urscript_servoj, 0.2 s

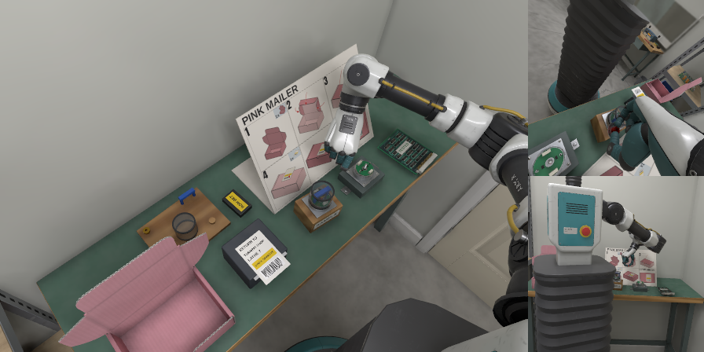R joints 6 63 92 99 -103 -93, 325 -453 986, -3 -3 -100, -20 98 -2, 3, tips 18 34 106, 18 58 108, 6 45 63, -10 42 56, -22 42 51. Torso joints 450. Base. Camera 247 111 1738, 26 -48 -84, -87 -49 1
servoj([0.1039, 1.1048, 1.6127, 1.7321, -1.7901, -1.6162])
rq_move(248)
set_thumb([0.018, 0.034, 0.106])
set_index([0.018, 0.058, 0.108])
set_middle([0.006, 0.045, 0.063])
set_ring([-0.010, 0.042, 0.056])
set_little([-0.022, 0.042, 0.051])
set_torso([0.450])
set_base([0.000, 0.000, 0.0000])

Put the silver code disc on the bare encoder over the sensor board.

servoj([0.0680, 1.1205, 1.5345, 1.7406, -1.7701, -1.7825])
rq_move(255)
set_thumb([0.018, 0.038, 0.104])
set_index([0.019, 0.053, 0.105])
set_middle([0.006, 0.044, 0.063])
set_ring([-0.011, 0.043, 0.056])
set_little([-0.021, 0.041, 0.052])
